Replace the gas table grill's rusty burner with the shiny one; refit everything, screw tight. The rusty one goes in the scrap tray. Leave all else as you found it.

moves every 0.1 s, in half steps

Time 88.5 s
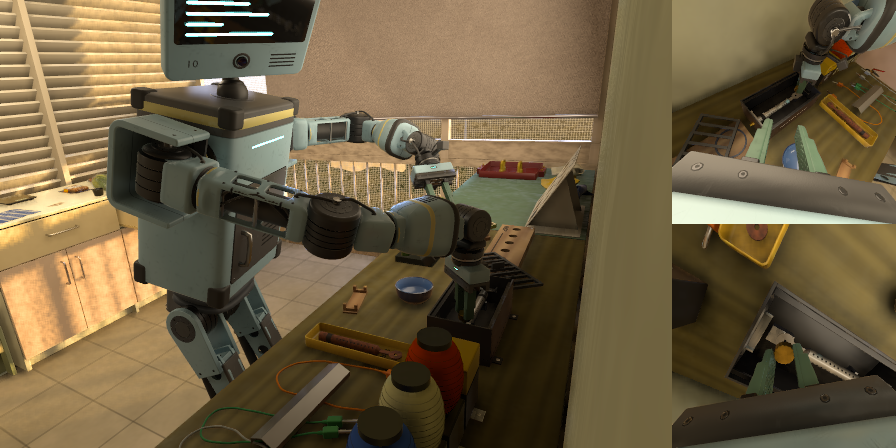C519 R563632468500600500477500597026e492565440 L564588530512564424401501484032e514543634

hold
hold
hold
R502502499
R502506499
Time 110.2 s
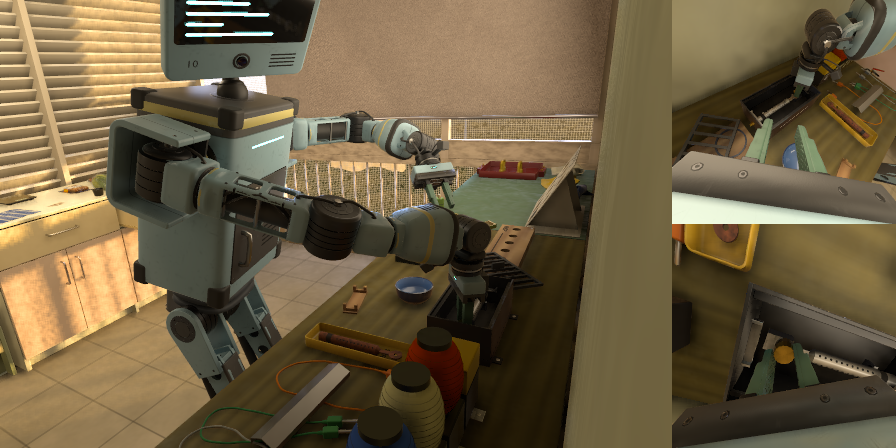C519 R563638468500600501505499600026e492566443 L564588530512564424401500485032e514543634

R501500497498600501500
R501500497498608501500e497510504
R501500497498610501500
R501500497500610500500
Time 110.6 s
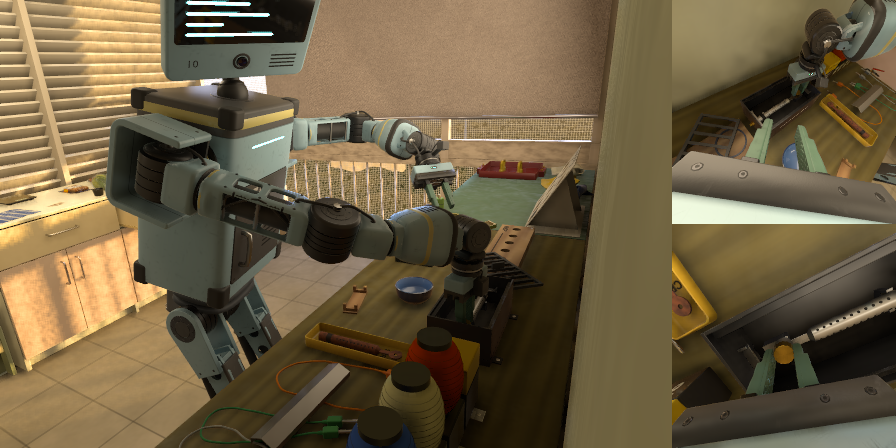C519 R563638468500600501569500573025e492568443 L564588530512564424401500485032e514543634

R501500497498612501500
R501500497498610501500
R500500496498610501500
R498502496498610501500
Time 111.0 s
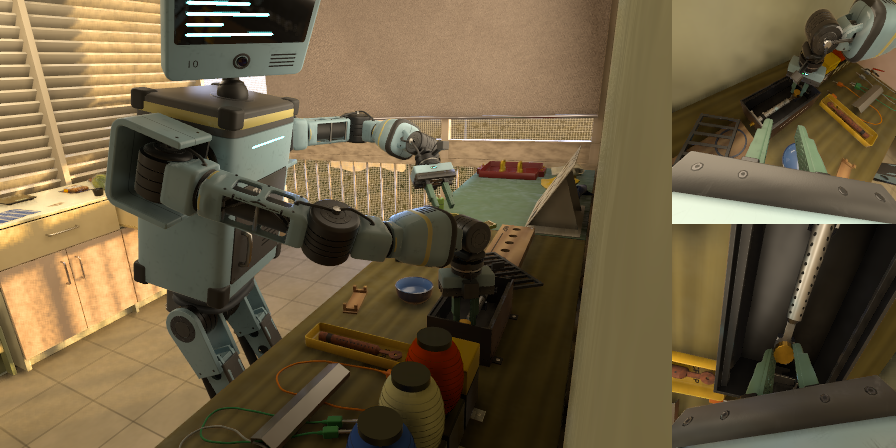C519 R563638468501600501599499488025e491569443 L564588530512564424401501485032e514543634

R498502496498610501500
R498502496499612503500
R499502498500608500500
R500500500499472498500
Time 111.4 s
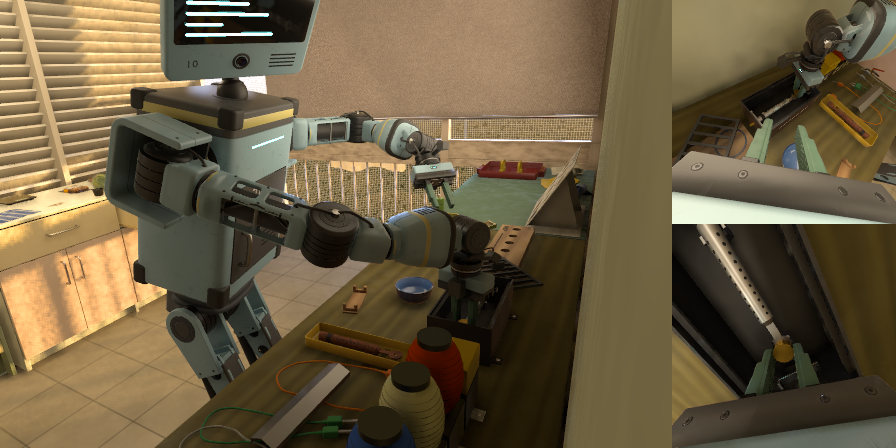C519 R563638468501600500568500426026e491570443 L564588530512564424401501485032e514543634

R502500499500426500500
hold
hold
hold
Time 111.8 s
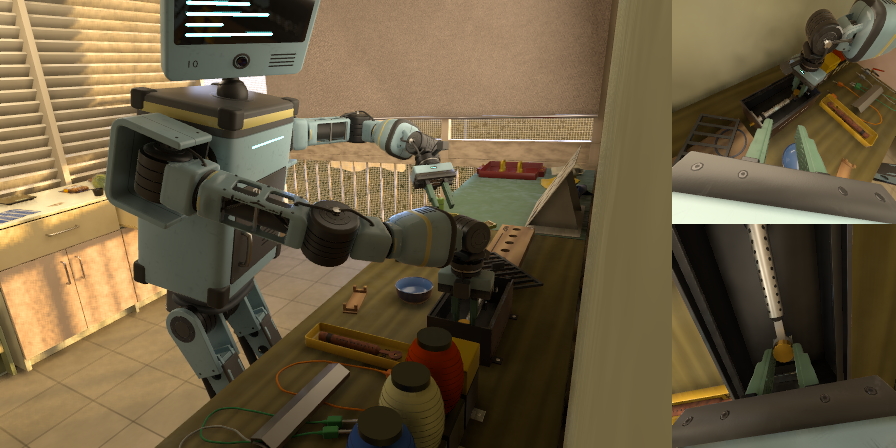C519 R563638468500600500587500451026e491569443 L564588530512564424401500485032e514543634

R501500502500516500500
R501500502500532500500
R501500502500538500500
R501500502500536500500
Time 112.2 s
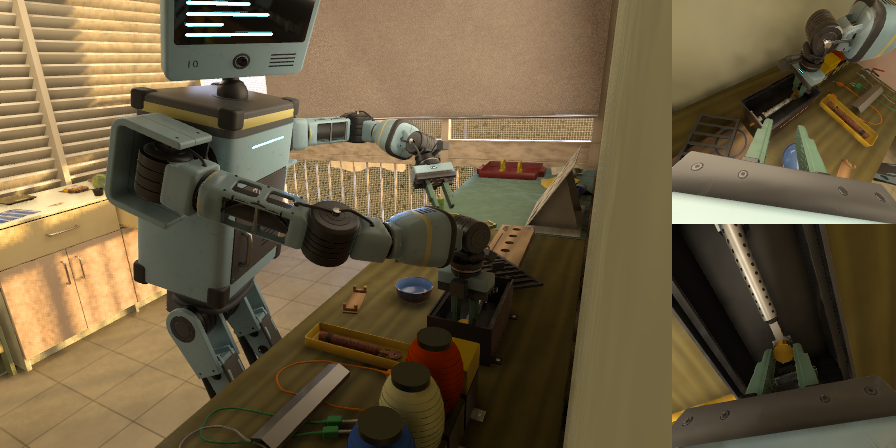C519 R563638468500600500575500434026e491569443 L564588530512564424401501485032e514543634

R502500499500522500500
hold
hold
R500500500500518500500
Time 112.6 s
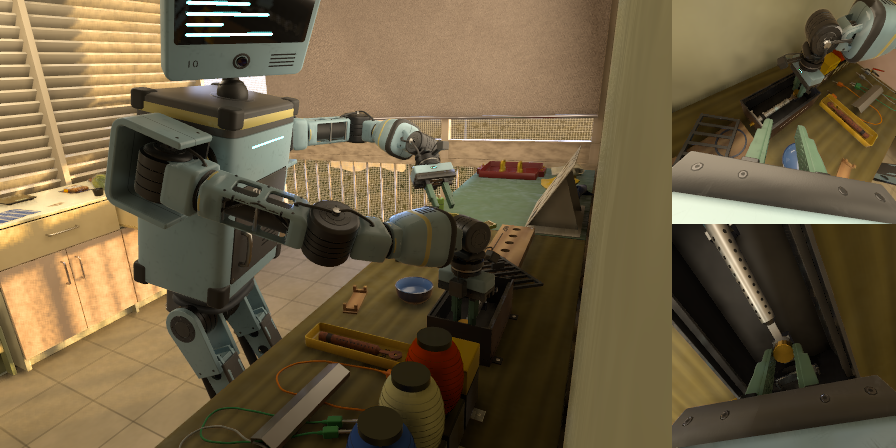C519 R563638468500600500570500429026e491569443 L564588530512564424401501485032e514543634

R500500500500534500500
R500500500500538500500
R501500497500538500500
R501500497500540500500
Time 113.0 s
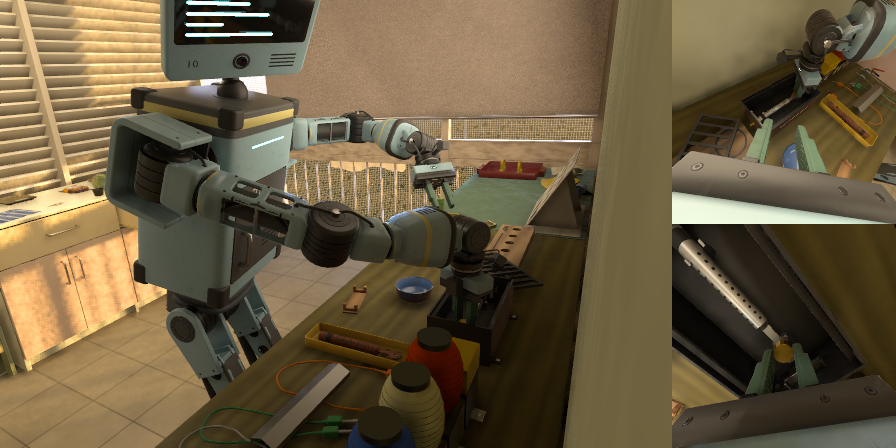C519 R563638468500600500552500414026e491570443 L564588530512564424401501485032e514543634

R502500499500538500500
R502500499497522499500
hold
R501500497500502500500
R501500497500502500500
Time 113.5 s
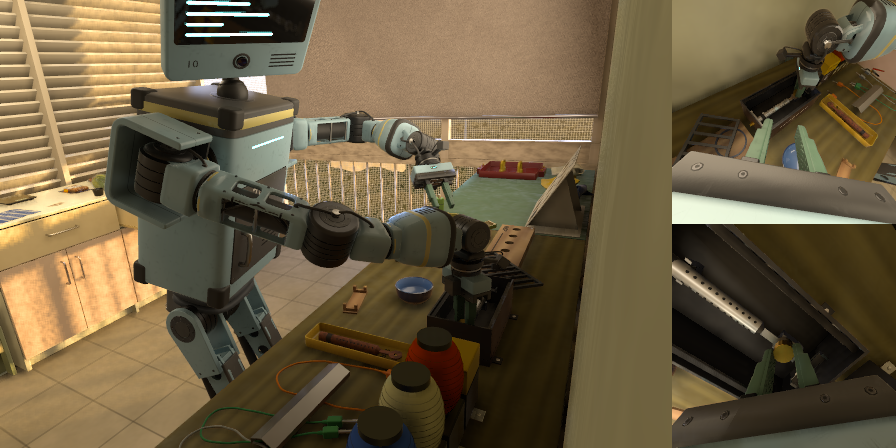C519 R563637468500600500537500407026e491570443 L564588530512564424401501485032e514543634

R501500497500506500500
R501500497500524500500
R501500497500540500500
R501500497500530500500
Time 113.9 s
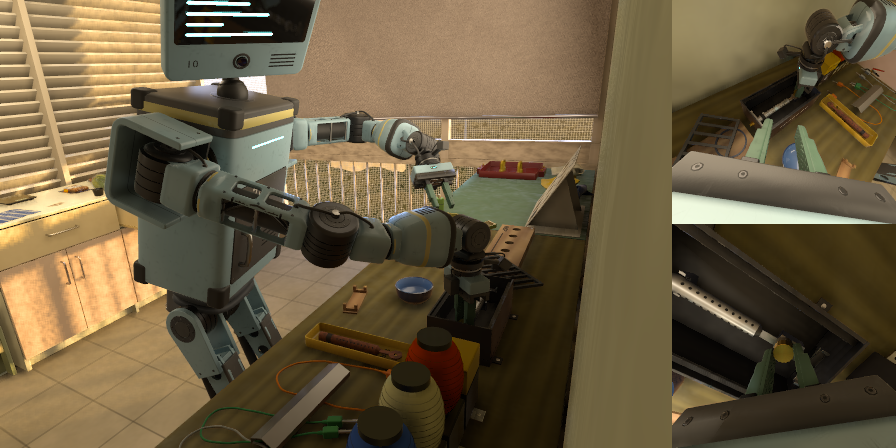C519 R563637468500600500522500403026e491570443 L564588530512564424401501485032e514543634

hold
R501502497497504499500
hold
hold
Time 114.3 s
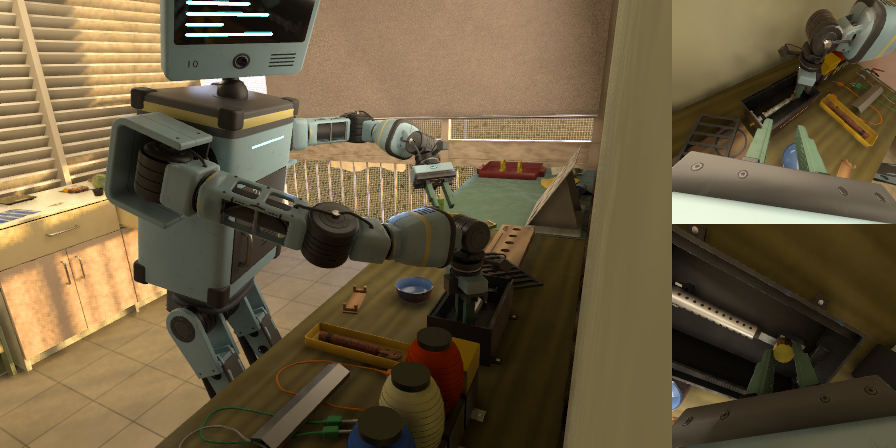C519 R563637468500600500517500401026e491570444 L564588530512564424401501485032e514543634

R501502497500500500512
hold
hold
hold
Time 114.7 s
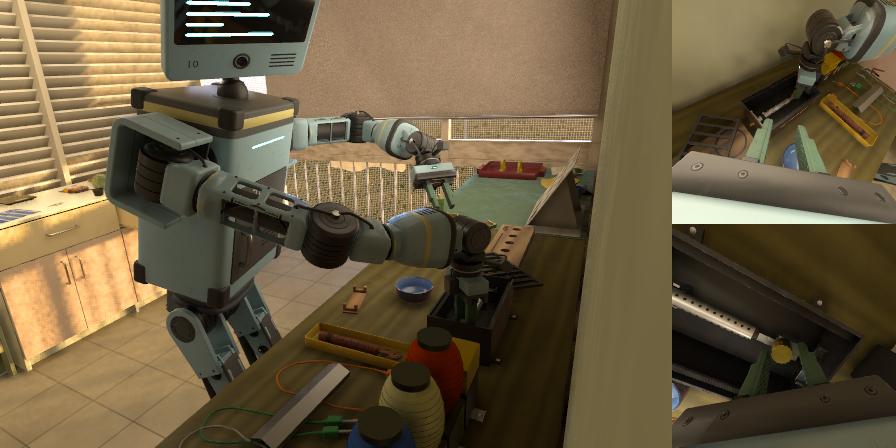C519 R563638467500600500517500401038e491570443 L564588529512564424401500485032e514543634

R499496503
R500486500
R502472499
R502456499
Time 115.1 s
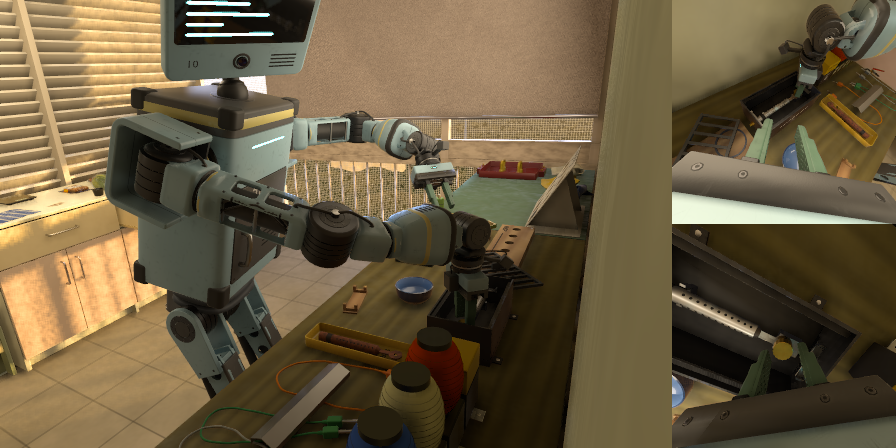C519 R563636468500600500517500401038e491569442 L564588530512564424401500485032e514543634

R500440500
R495422498e501480470
R487412497501498497500e496482462
R466440491502492495500
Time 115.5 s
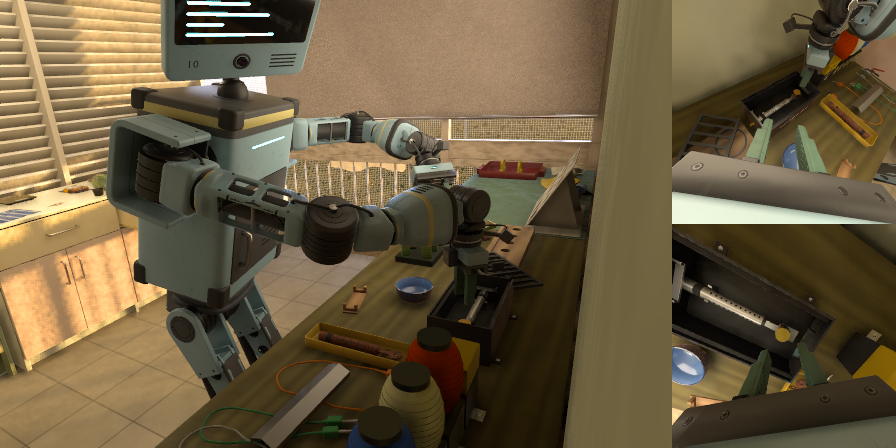C519 R562621467501600500517500401038e491565435 L564588530512564424401500485032e514543634

R444474484503488492500
R426500479502486490535
R415504479503482487500
R405512477504480487500
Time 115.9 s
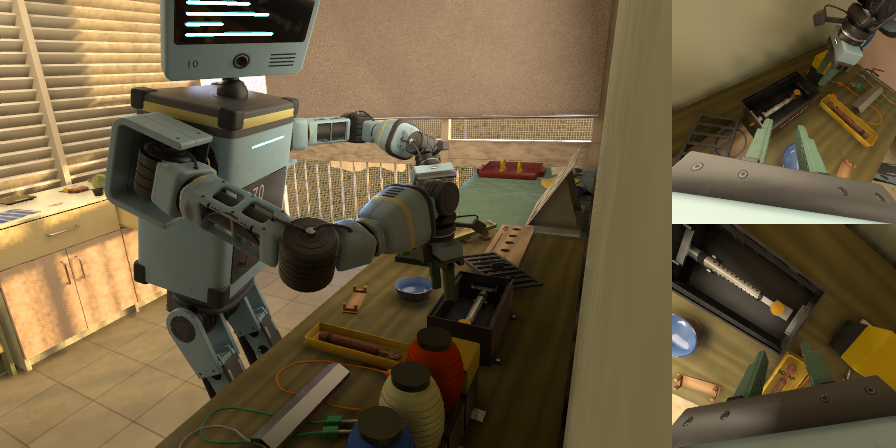C519 R547615463510600502528499404053e481570417 L564588529512564424401500485032e514543634

R402516476506480486500
R402516476507480487500
R403518473509478486500
R405520468509478486500
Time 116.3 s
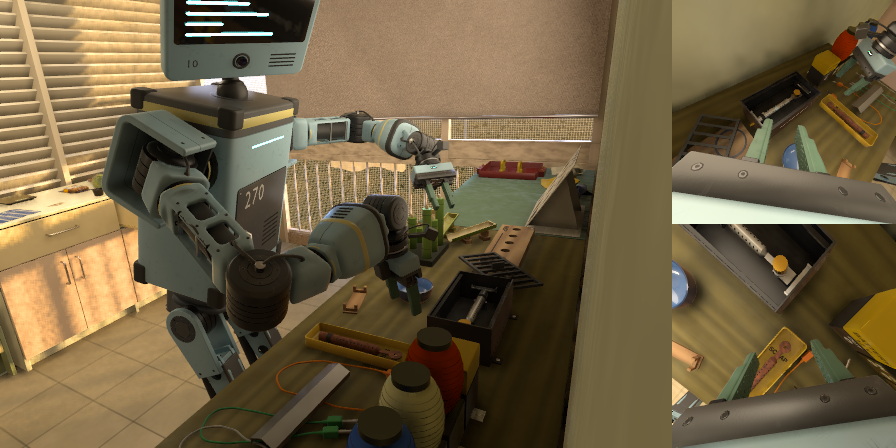C519 R526619458520598509543500410073e461575399 L564588530512564424401500485032e514543634

R406520465511478486500
R408520462511476486500
R413522457511476486500
R417522453511476487500
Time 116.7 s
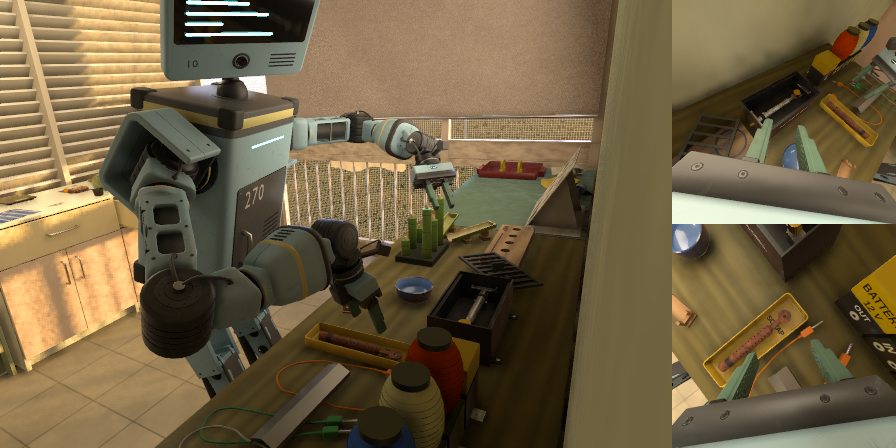C519 R508622451527594519556500417073e435573384 L564588530512564424401500485032e514543634

R417524448513474486500
R420526445512474485500
R422528441512474485500
R428526443513474486500
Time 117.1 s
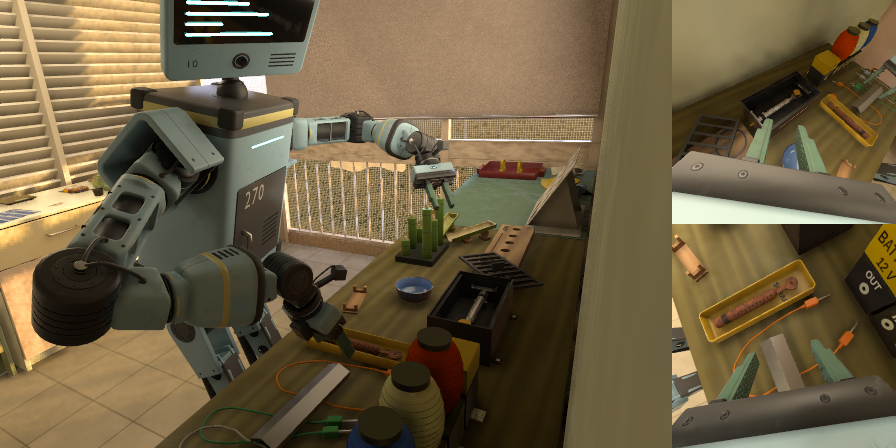C519 R488628438533588535573500431073e409559377 L564588530512564424401501485032e514543634

R434524446514476488500
R447518453512480489500
R464514465508486494500
R478508480504492495500
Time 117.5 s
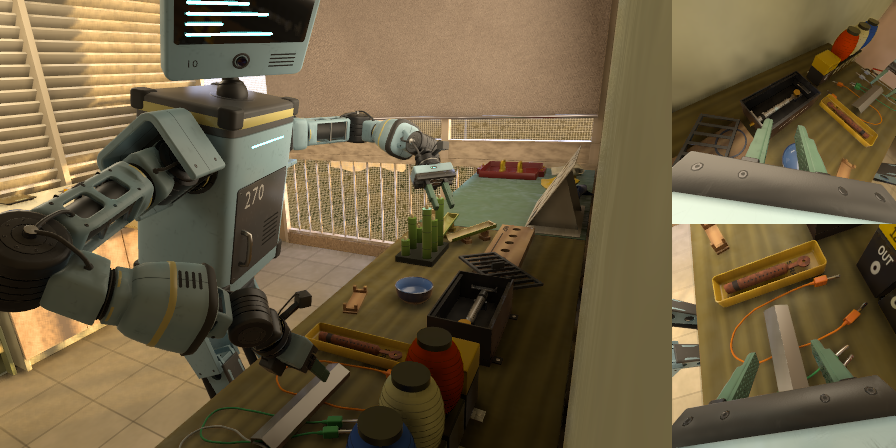C519 R476632427533582547582500442073e398547376 L564588530512564424401500485032e514543634

hold
hold
R500500500
hold
hold
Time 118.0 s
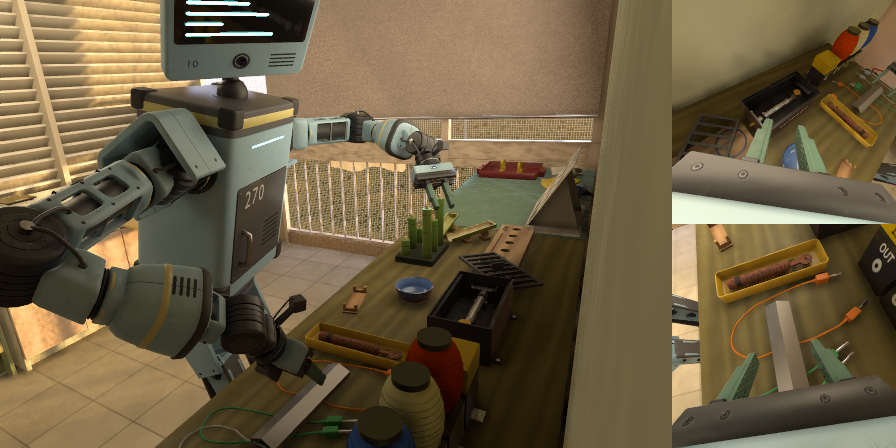C519 R475633427534581548582500443073e397546376 L564588530512564424401500485032e514543634

R498516501501498502500
R498532501
R498546501
R498550501
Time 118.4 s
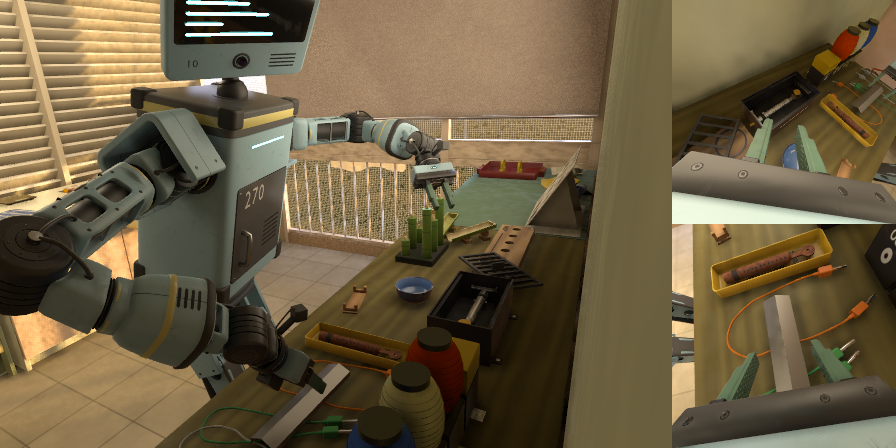C519 R475639427532581549583501444073e398550376 L564588530512564424401500485032e514543634

R498546501
R500536500
R500528500
R500524500
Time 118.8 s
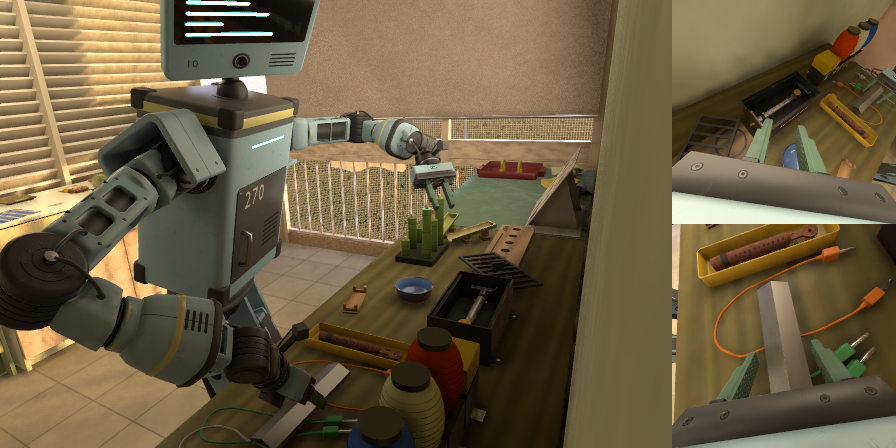C519 R474647427532581549583500444073e401556377 L564588530512564424401501485032e514543634

R500514500
R500504500
hold
hold
R500500500500500500460
R500500500500500500460
R500500500500500500460
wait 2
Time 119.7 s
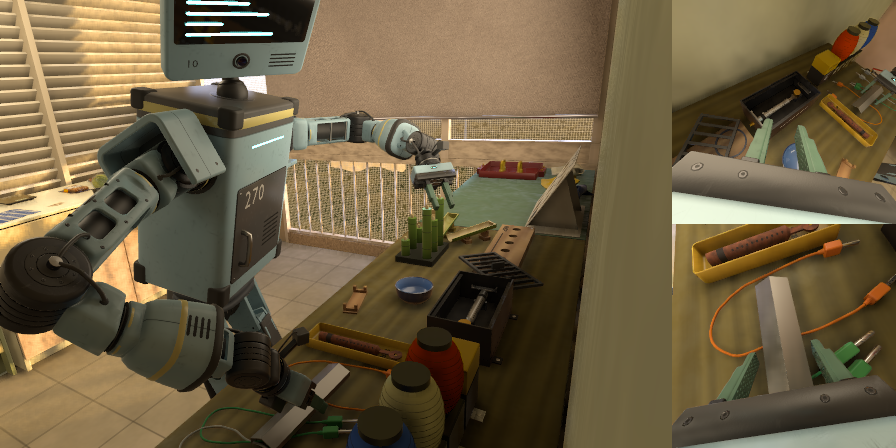C519 R474649427533581549583500444073e401557377 L564588530512564424401501485032e514543634

hold
R500500500500500500460
R500500500500500500460
R500500500500500500490
R500500500500500500490
R500500500500500500490
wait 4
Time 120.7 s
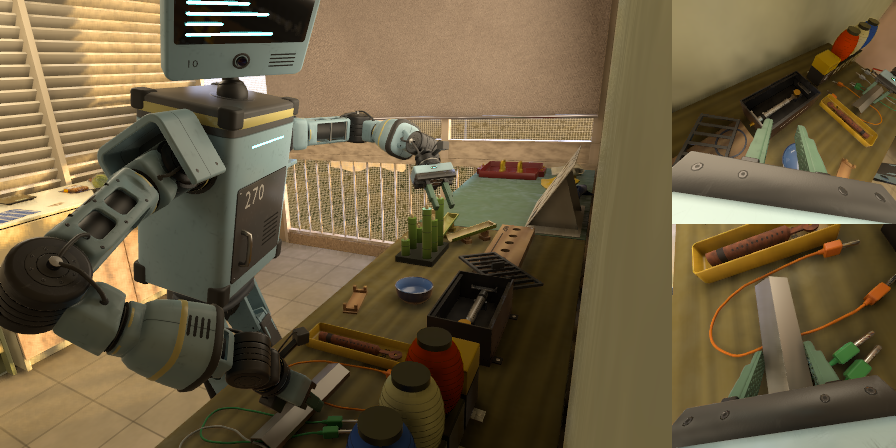C519 R474649427533581549583500444054e401557377 L564588530512564424401501485032e514543634

R500488500
R500474500
R500458500
R501444502
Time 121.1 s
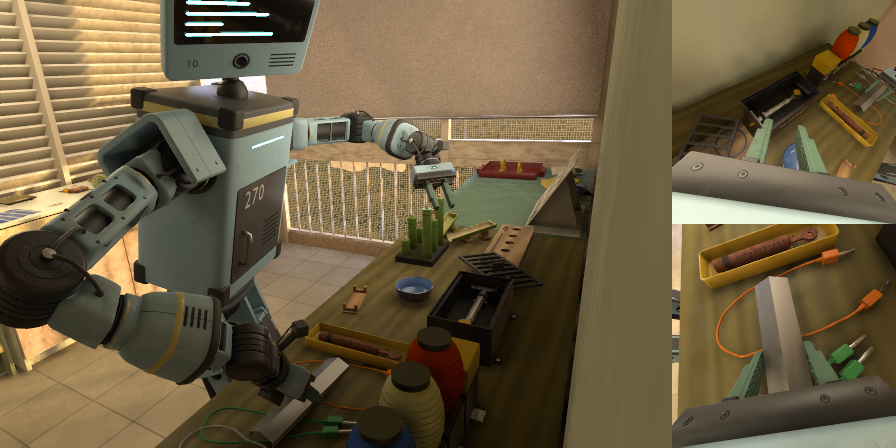C519 R474645427533581549583500444054e400554377 L564588530512564424401501485032e514543634

R512428510
R524420524
R544434547500498500500
R562454565
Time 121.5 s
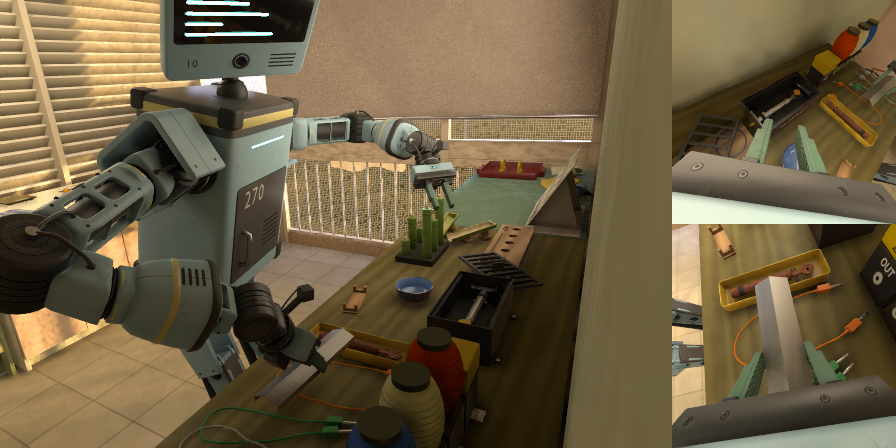C519 R480629432532581549583500445054e400550376 L564588530512564424401501485032e514543634

R573466573e568560501
R574472574e582560507
R577474575500498500500
R578474573
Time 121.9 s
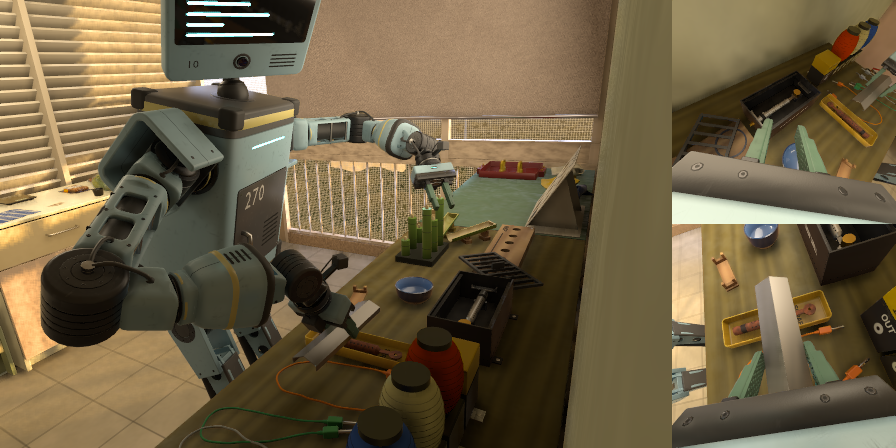C519 R496622448531581549584500446054e417564378 L564588530512564424401501485032e514543634

R582478568
R584478563502498499500
R587478559
R591480554
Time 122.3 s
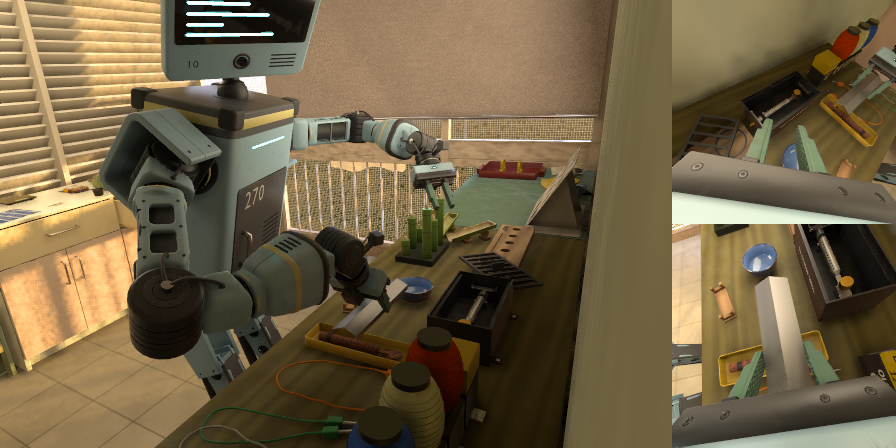C519 R514617462531581550585501447054e438574385 L564588530512564425401501485032e514543634

R594484551
R595484545
R597486540500498500500
R598486537
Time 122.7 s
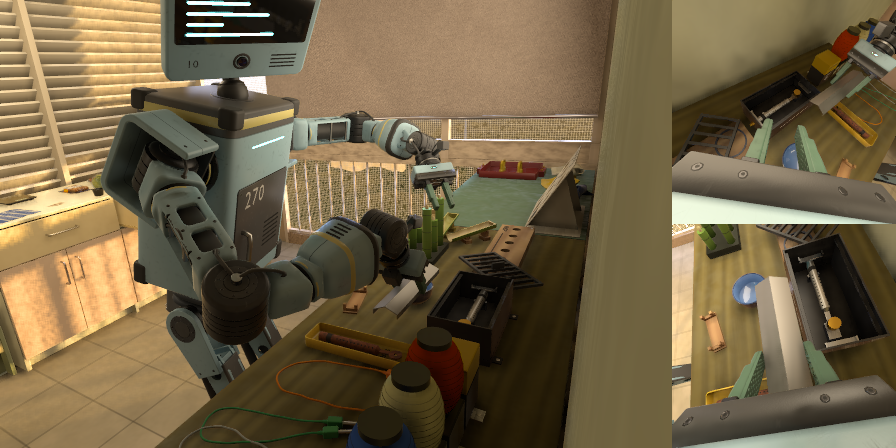C519 R535614473530581550585501447054e459577397 L564588530512564425401501484032e514543634

R600488536
R601488536499500498500
R601490536
R596496534
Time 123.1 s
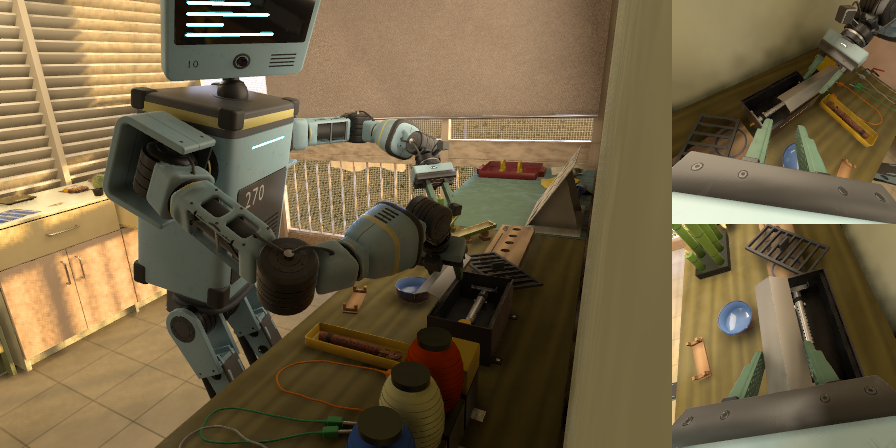C519 R558611481530581550585501448054e476574413 L564588530512564425401501484032e514543634

R583516530499500498500
R563534522
R536542509
R512536501
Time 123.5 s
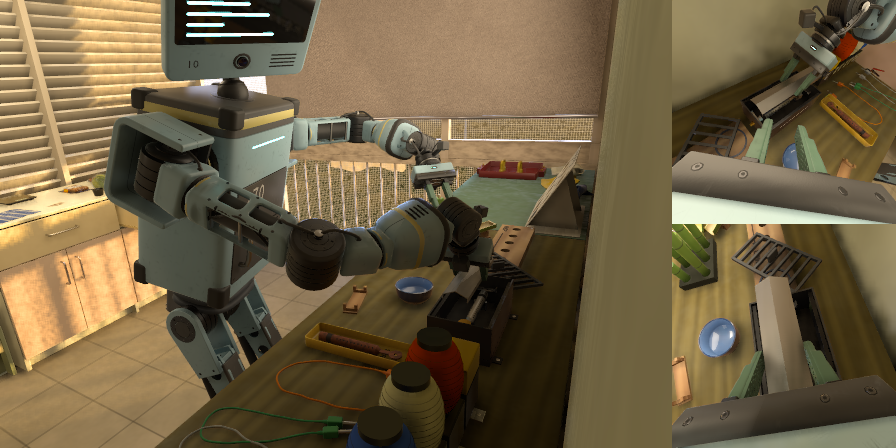C519 R572617486530581550586500448054e485573427 L564588530512564424401500484032e514543634

R501522497500500500500
hold
hold
hold
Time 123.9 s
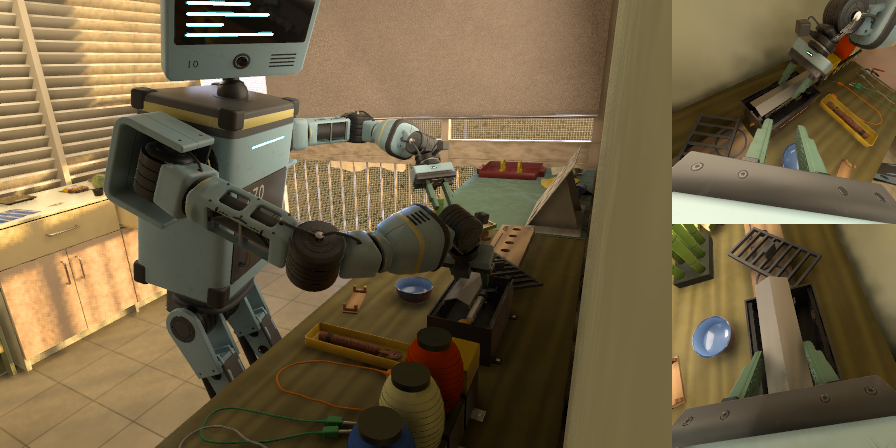C519 R572620486530581550586500448054e485574428 L564588530512564424401501485032e514543634

R504512498
R506526499502498499500
R507542501
R505548502
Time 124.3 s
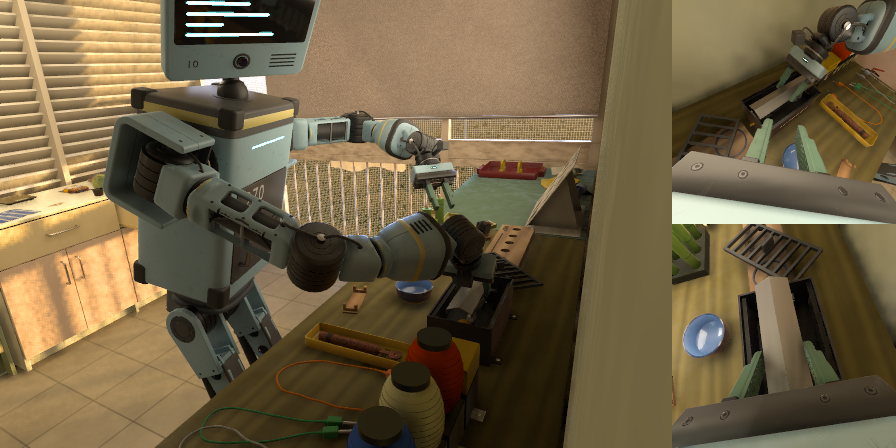C519 R573626486530581551586501449054e485575430 L564588530512564424401500484032e514543634

R503544501499500498500
R500532500
R500516500
hold
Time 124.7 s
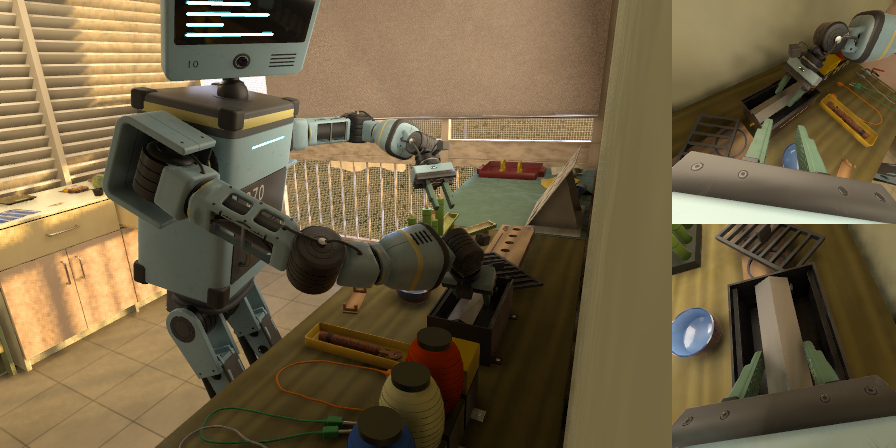C519 R573632486530581551586500449054e484578433 L564588530512564424401501485032e514543634

hold
R500504500
R502510499
R502512499499500503500
R500512500
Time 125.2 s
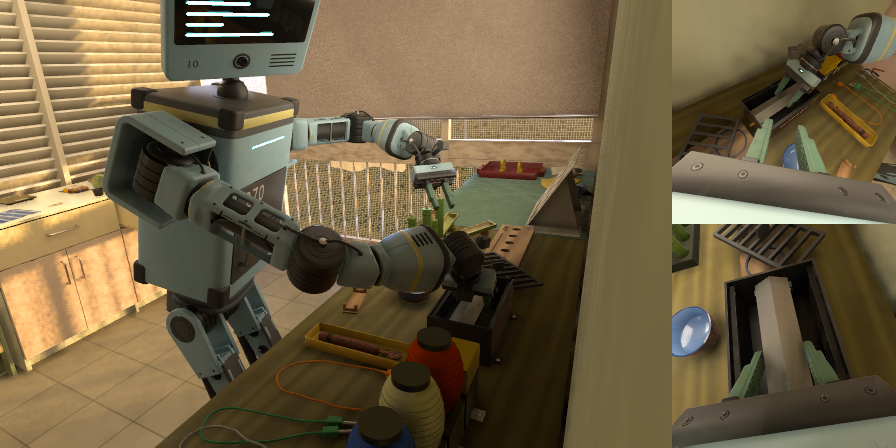C519 R574634485530581551586500449054e485578434 L564588530512564424401500485032e514543634

R500510500
R500510500
R500506500
hold
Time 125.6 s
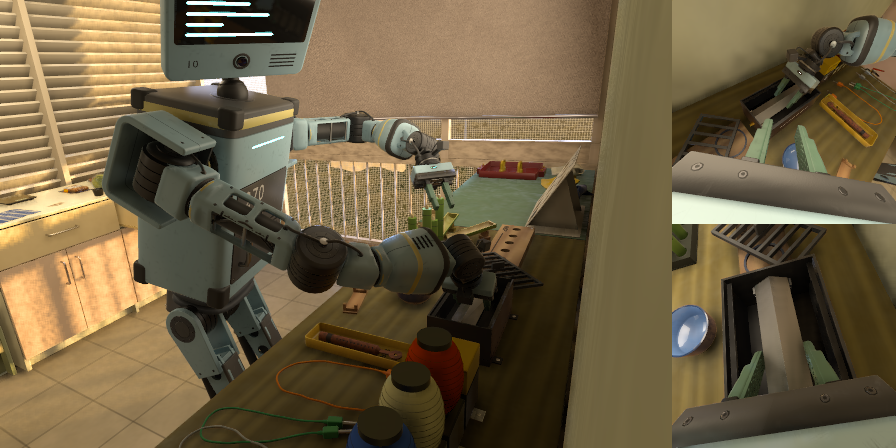C519 R574635486530581551586500449054e485579435 L564588530512564424401501485032e514543634

hold
hold
R499502498498500501511 L505502502500494500500
R499500498 L513504503500488500500
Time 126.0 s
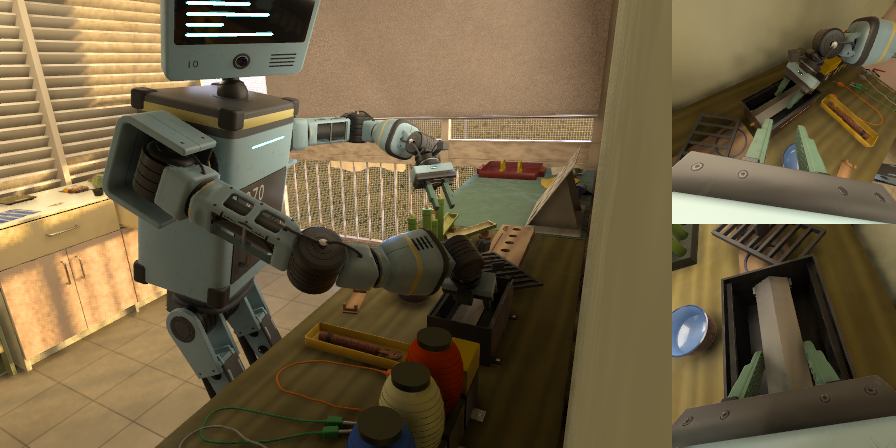C519 R574636485530580551586500449061e484579435 L565588530513564425401500483032e514543634

R500486500 L521508505500482500500
R501466502 L529512508500474500500
R500442500 L535516511500468500500
R499424498 L539516511500464500500
